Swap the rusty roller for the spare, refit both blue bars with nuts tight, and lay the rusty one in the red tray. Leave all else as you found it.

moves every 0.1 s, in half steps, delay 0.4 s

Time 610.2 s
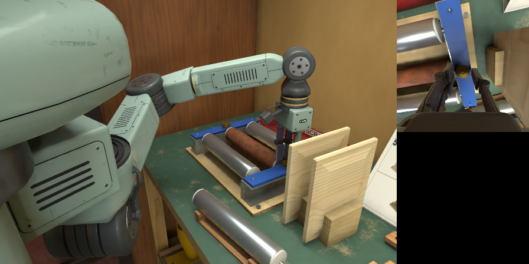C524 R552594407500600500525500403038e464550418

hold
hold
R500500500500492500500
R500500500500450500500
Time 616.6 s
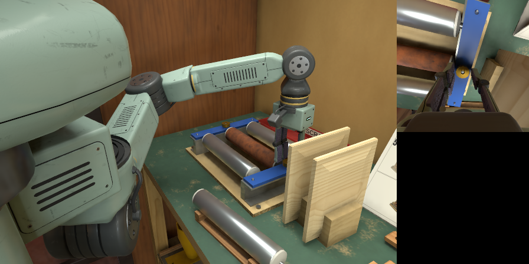C524 R552593407500600500553499415036e463548418

hold
hold
R500500500500500500464
hold
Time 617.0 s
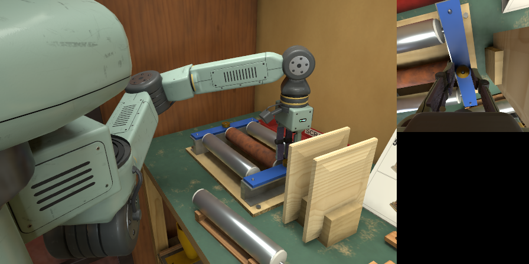C524 R552593407500600500525500403036e463548418

hold
hold
hold
hold
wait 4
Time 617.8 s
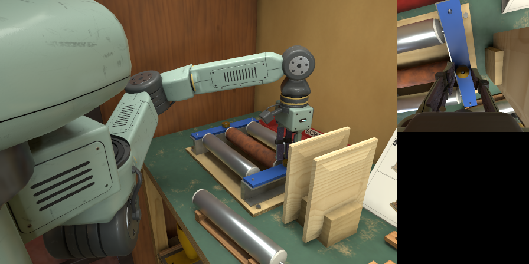C524 R552593407500600500525500403036e463548418

hold
hold
R500500500500474500500
R500500500500426500500
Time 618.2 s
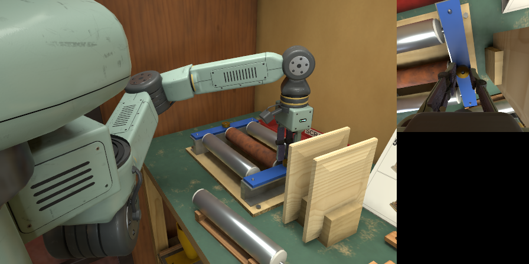C524 R552593407500600500525500403029e463548418

R500500500500394500500
R500500500500384500500
R500500500500382500500e496464490
R500500500500382500500
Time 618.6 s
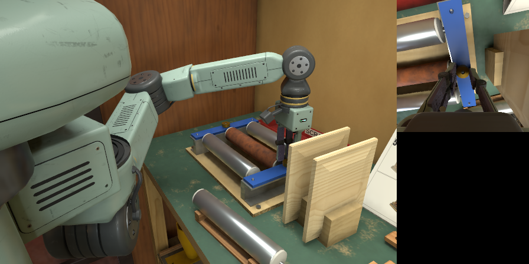C524 R552593407500600500533500405028e463548418

R500500500500384500500
R500500500500384500500
R500500500500382500500e500490497
R500500500500380500500e500498500
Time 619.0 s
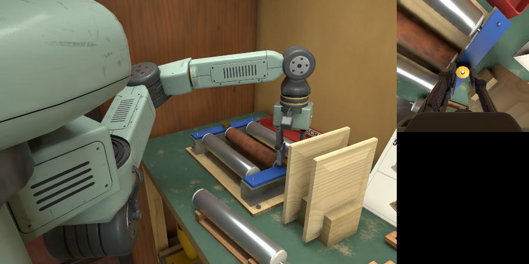C524 R552593407500600500593500463028e462542416

R500500500500382500500e500500500
R500500500500380500500e501504501
R500500500500384500500e500500500
R500500500500384500500e499504501
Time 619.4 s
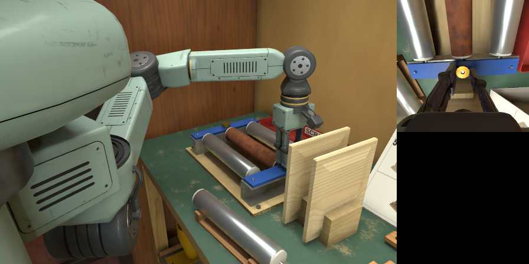C524 R552593407500600500587500549028e462537415

R500500500500382500500
R500500500500380500500e500500500
R500500500500382500500e499504501
R500500500500382500500e499502501
